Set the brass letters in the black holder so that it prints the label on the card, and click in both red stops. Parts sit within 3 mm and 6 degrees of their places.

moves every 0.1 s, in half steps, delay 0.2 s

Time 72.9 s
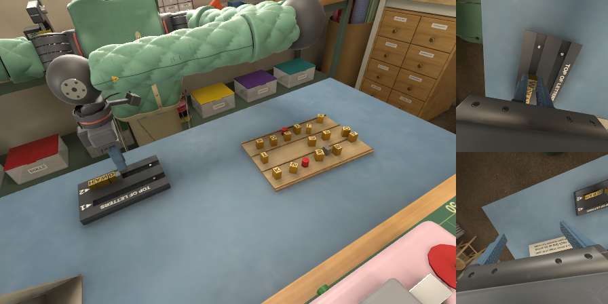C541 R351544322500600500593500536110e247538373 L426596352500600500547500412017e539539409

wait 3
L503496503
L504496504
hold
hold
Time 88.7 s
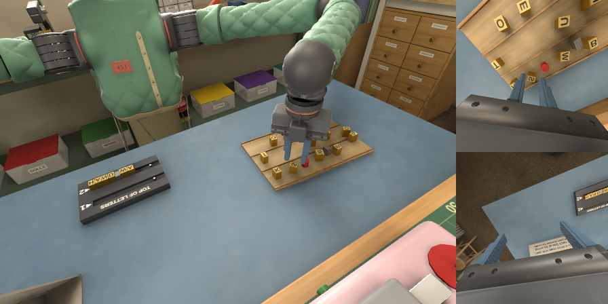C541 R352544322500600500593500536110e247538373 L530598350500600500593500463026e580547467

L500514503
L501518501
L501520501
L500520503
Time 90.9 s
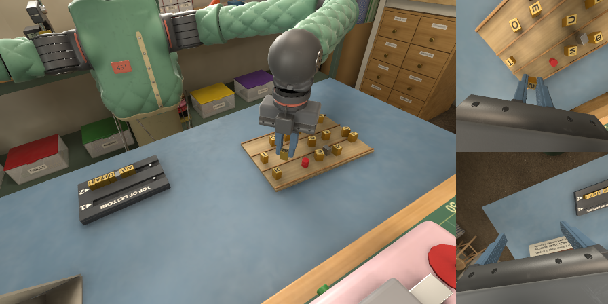C541 R352544322500600500593500536110e247538373 L519593351500600500589500455017e578545461

L380498511500526500500e467496434
L383498511500524503500e464496434
L386496511500524503500
L383496511501526501500
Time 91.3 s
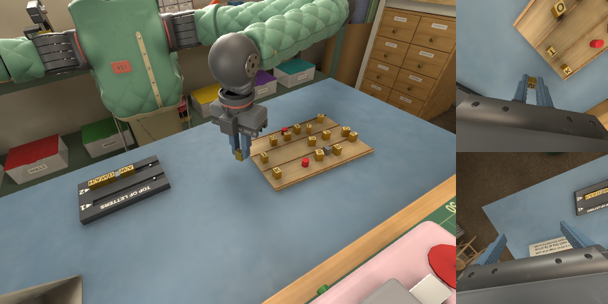C541 R351544322500600500593500536110e247538373 L493593352501600500579499439017e571542449

L383496511500524500500e451500424
L384498512499524501500e446492427
L383500511499524501500
L386502511500524500500
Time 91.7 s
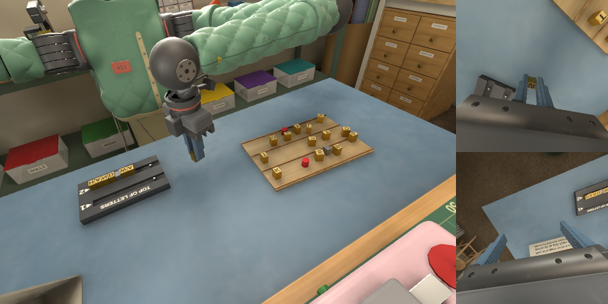C541 R351544322500600500593500536110e247538373 L466593354501600500566500425017e561540433

L394504510501524501500
L410506509500520503500e445506439
L438506506499512501500
L463506506499508501500
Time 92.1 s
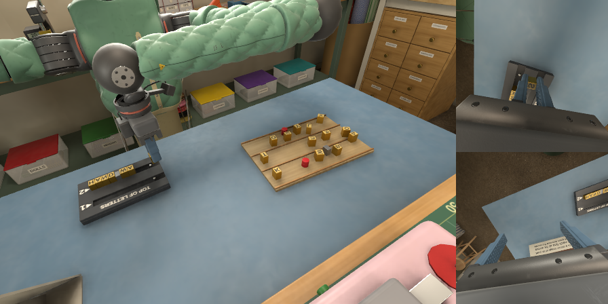C541 R351544322500600500593500536110e247538373 L442595355500600501552500414017e549539419

L482504504
L494500503
L500498503500500500500
hold
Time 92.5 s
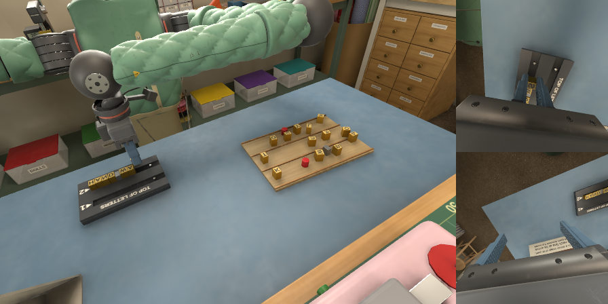C541 R352544322500600500593500536110e247538373 L434596356500600500547500412017e546540415

hold
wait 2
L503496503
hold
hold
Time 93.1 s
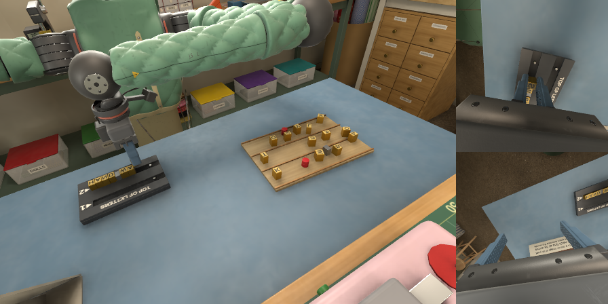C541 R351544322500600500593500536110e247538373 L434596356500600500547500412017e546540415

hold
L503502503
L504508504
L504514504
L503518503
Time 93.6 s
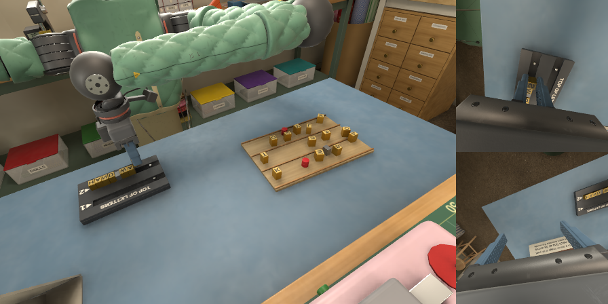C541 R351544322500600500593500536110e247538373 L435598356500600500547500412017e546541416

L501518501
L500516503
L499512501
L499506501
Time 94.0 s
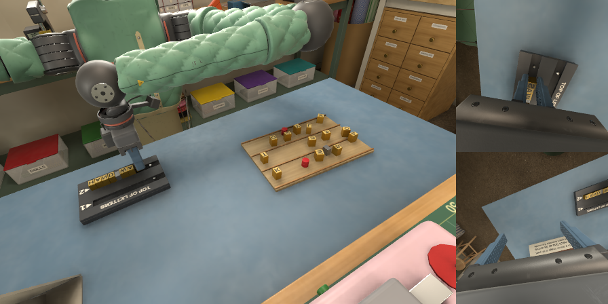C541 R351544322500600500593500536110e247538373 L435602356500600500547500412017e546543415

L499502501
hold
hold
L501498501
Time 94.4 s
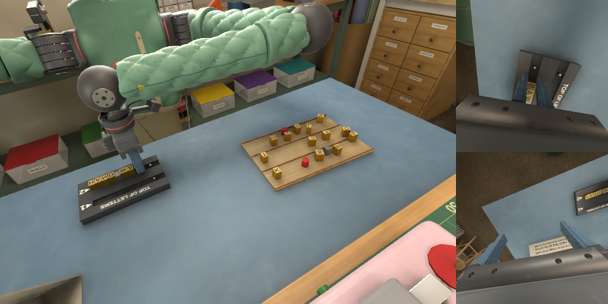C541 R351544322500600500593500536110e247538373 L434603356500600500547500412017e546544415

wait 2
L500498503500500500515
L500498503500500500509
hold
L503496503
L503494503
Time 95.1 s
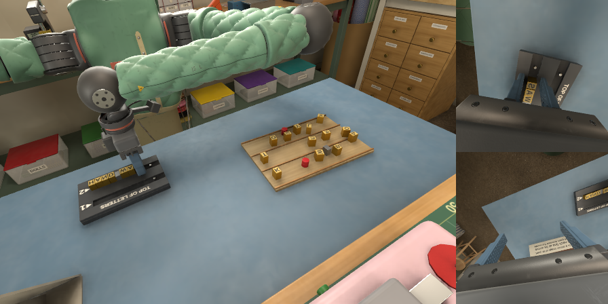C541 R351544322500600500593500536110e247538373 L434604356500600501547501412026e546544415

L501488501
L500480503
L503470503e496488499
L511466506e503484506
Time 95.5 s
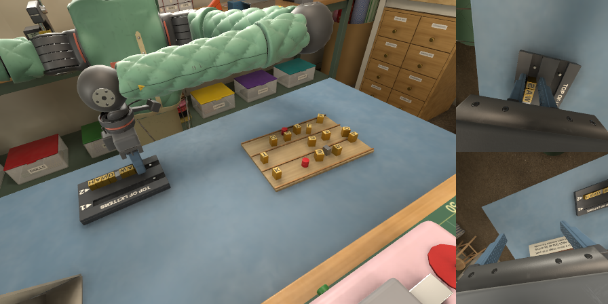C541 R351544322500600500593500536110e247538373 L435603356500600500547500412026e546544415

L533468513500496500500e517488520
L558476521500490500500
L585486531500486500500
L608494539500484500500
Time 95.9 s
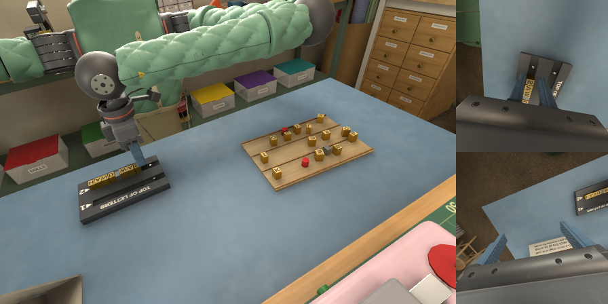C541 R351544322500600500593500536110e247538373 L439596357500600500549500413026e551540421

L619498542500482500500e573510592
L618498540500482500500e567508594
L616496542500484500500e564518597
L616496539500484500500e559516600
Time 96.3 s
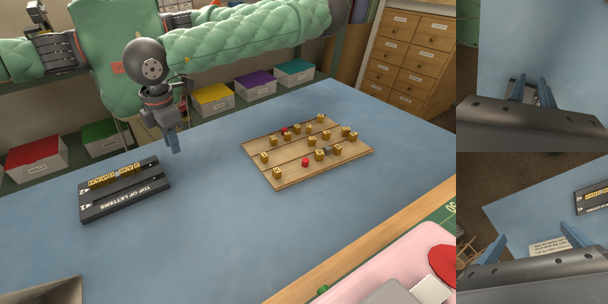C541 R352544322500600500593500536110e247538373 L463595366500600500560500420026e568541442

L618498540501482499500
L618498540501482499500
L618498540499482499500e540518602
L618498540499482499500e534516602
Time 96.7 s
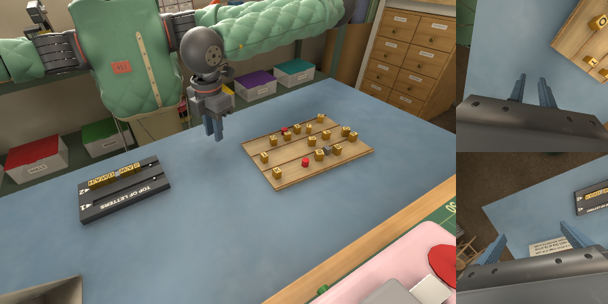C541 R351544322500600500593500536110e247538373 L489595375500600500570501429026e580545467

L619496542500482500500e527520597
L619498542501482499500e525520597
L619498542501482499500e517518590
L620498540500482500500e513518589
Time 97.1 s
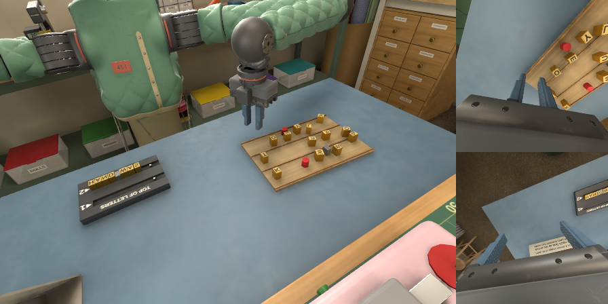C541 R351544322500600500593500536110e247538373 L515595384500600500579500439026e586549491

L618500540500482500500e509520582
L615504540501482499500e506518576
L605506536501484499500
L591508531500486497500
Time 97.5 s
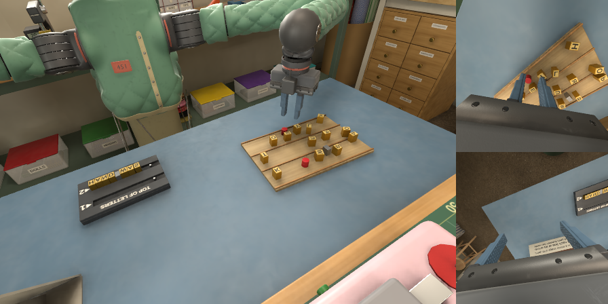C541 R352544322500600500593500536110e247538373 L538595391499600500586501449026e588552507

L562508522499490499500
L538508515500494500500
L516504507
L506500503
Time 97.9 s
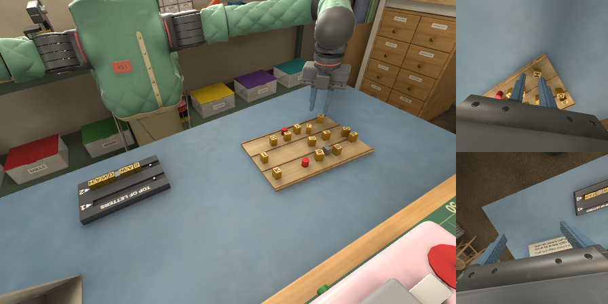C541 R352544323500600500593500536110e247538373 L559598399499600500591500459026e588556521

hold
L499498501
hold
hold
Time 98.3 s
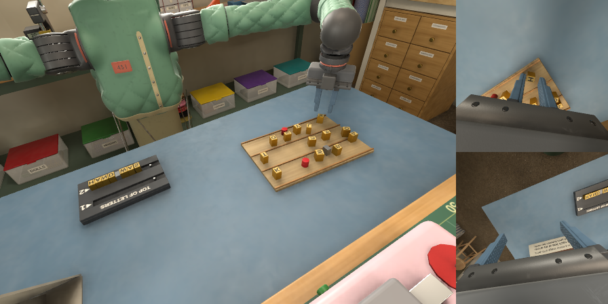C541 R352544322500600500593500536110e247538373 L561598399500600500591500459026e588556522

hold
hold
L496496501
L494496500
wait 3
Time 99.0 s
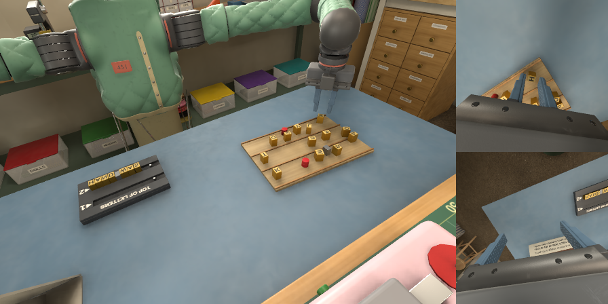C541 R352544322500600500593500536110e247538373 L560598399500600500591500459026e588556522

L499502501
L500506500500498500500
L501512501
L500518503
L499520501
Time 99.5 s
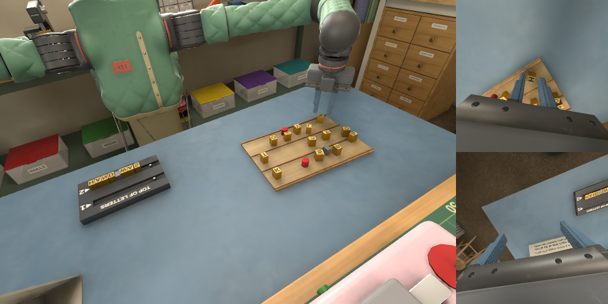C541 R352544322500600500593500536110e247538373 L560600399500600500592501460026e588556522

L499518501
L499510501
L499504501499500499484
hold
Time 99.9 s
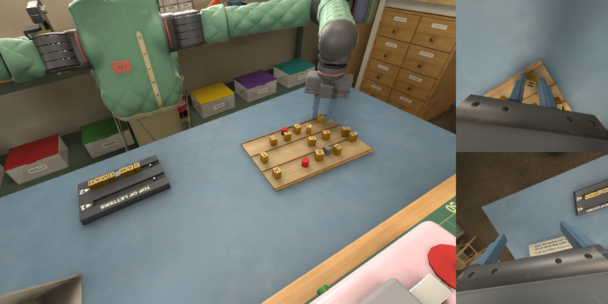C541 R352544322500600500593500536110e247538373 L560605399500600500592501460026e588557522

hold
hold
L499494501
L499484501500500500493
L499472501
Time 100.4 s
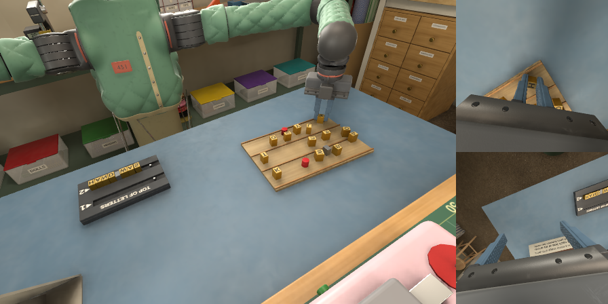C541 R352544322500600500593500536110e247538373 L560605399500600500592500460017e588557522

L496460501e500486486
L494452500e500482483
L480456494500504500500
L460468489500506500500
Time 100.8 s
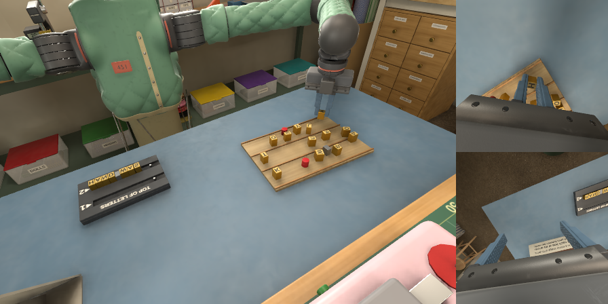C541 R352544322500600500593500536110e247538373 L560599399500600500592500460017e588555521

L431482479500510500500
L401492469500516500500
L388498465500518500500e497482415
L381498464500518500500e492478405
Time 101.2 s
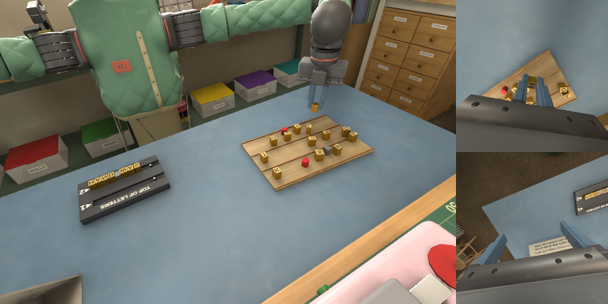C541 R352544323500600500593500536110e247538373 L548593395500600500589500454017e588553512

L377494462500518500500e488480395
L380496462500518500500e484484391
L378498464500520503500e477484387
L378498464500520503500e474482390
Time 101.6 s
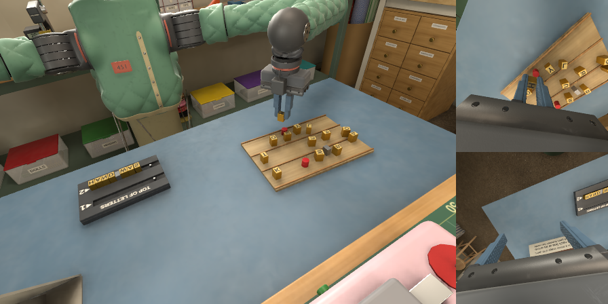C541 R352544322500600500593500536110e247538373 L522593386501600500582499442017e586548491

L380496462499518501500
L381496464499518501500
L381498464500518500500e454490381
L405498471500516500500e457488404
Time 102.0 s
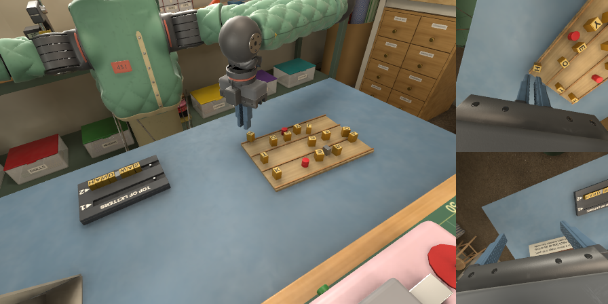C541 R352544322500600500593500536110e247538373 L496593377500600500572500431010e580544467

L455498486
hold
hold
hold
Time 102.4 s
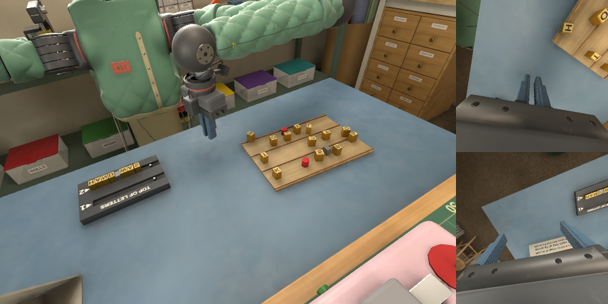C541 R351544322500600500593500536110e247538373 L480593372501600501566500425010e574542455

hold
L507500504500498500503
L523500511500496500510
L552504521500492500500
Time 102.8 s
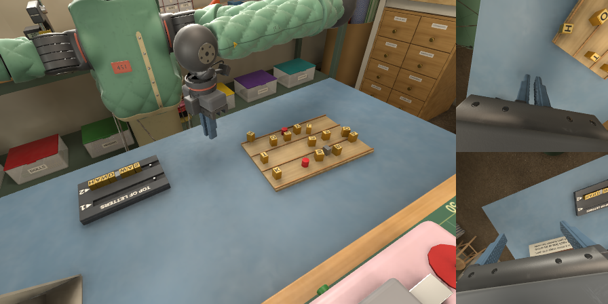C541 R351544322500600500593500536110e247538373 L480593372500600500566500425010e575542455

L581508529500490500505
L594510533500488500500e533520578
L591510533500486500500e530514580
L569508526500488500500
